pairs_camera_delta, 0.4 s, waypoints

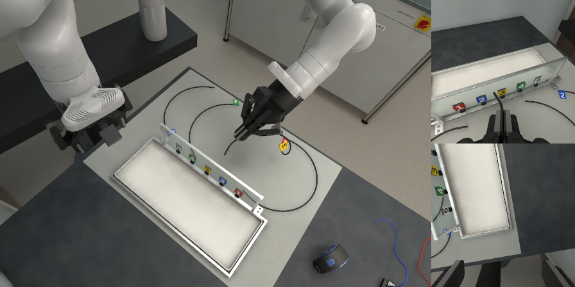R -227 -19 548, -8 49 87, -74 55 -38, 85. L 67 -28 656, -68 64 35, -53 -76 38, 2. Camera 711, 8 -49 -87

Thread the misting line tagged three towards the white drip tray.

R: position x=+0 y=+0 z=+0 | L: position x=-20 y=-19 z=+38 rotation rx=-0.1 ry=+1.5 rz=+3.5 grip=-2
